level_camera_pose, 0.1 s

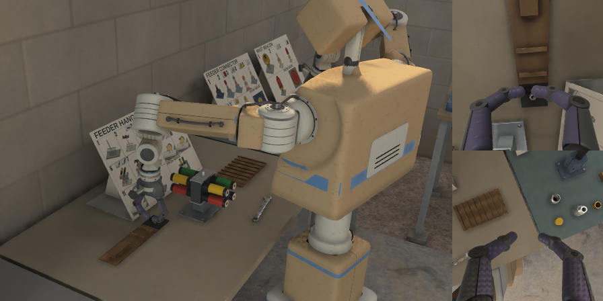R 309 651 1782, -21 94 27, 80 0 60, 34, tips 0 -26 146, 0 25 146. L -193 859 1315, 0 100 0, -86 -1 50, 9, tips 0 14 131, 0 -12 131. Base. Camera 894, 2 43 90, 100 -4 0
R577663695479594527580500560034t500500500i500500500 L452715579500600500414499550009t500500500i500500500 B500500500

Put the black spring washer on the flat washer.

Ri500499500 L459705579500600500414500550000t500497498i500505498
